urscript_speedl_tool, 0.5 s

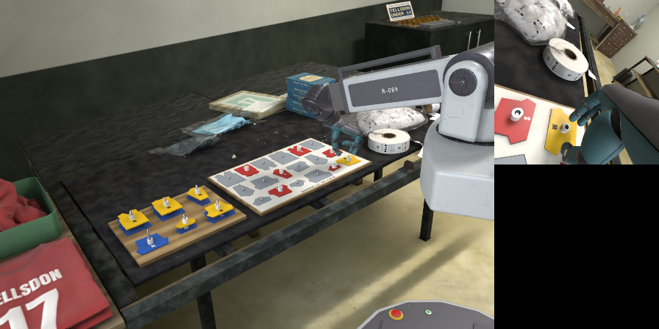R 283 609 1287, 0 100 0, 98 1 19, 33, tips 15 23 122, 24 69 123, 6 72 123, -8 30 74, -18 31 68. Base. Camera 662, -4 44 90, 100 8 0

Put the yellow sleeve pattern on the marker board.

speedl(in_tool([-0.098, -0.241, -0.035, -0.01, -0.01, -0.37]), a=5)
rq_move(181)
set_thumb([0.000, 0.000, 0.000])
set_index([0.000, 0.000, 0.000])
set_middle([0.000, -0.002, 0.000])
set_ring([-0.002, 0.002, 0.007])
set_little([0.001, 0.001, 0.000])
set_base([0.000, 0.000, 0.000])
